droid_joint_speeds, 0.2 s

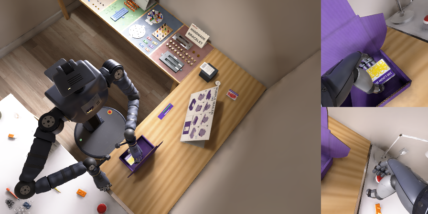R joints 86 65 -109 132 35 -74 95, 452 -254 202, 0 1 -100, 97 -25 0, 52, tips 14 13 125, 21 80 125, 3 80 125, -13 81 121, -28 83 109. L joints 18 13 -49 105 5 -70 45, 465 -34 84, -1 -21 -98, -97 22 -3, 67, tips 16 -6 125, 21 -89 125, 4 -87 125, -12 -85 122, -28 -85 109. Torso joints 763. Base. Camera 630 -170 1683, -16 33 -93, 75 65 10

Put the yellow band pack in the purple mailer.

[0.00, 0.02, 0.00, 0.00, 0.00, 0.02, -0.01, 0.46, 0.000, 0.000, 0.000, 0.000, 0.000, 0.000, 0.000, 0.000, 0.000, 0.000, 0.000, 0.000, 0.000, 0.000, 0.000, -0.09, -0.03, -0.06, -0.45, -0.11, 0.49, 0.02, 0.46, 0.000, 0.000, 0.000, 0.000, 0.000, 0.000, 0.000, 0.000, 0.000, 0.000, 0.000, 0.000, 0.000, 0.000, 0.000, -0.001, 0.000, 0.000, 0.00]
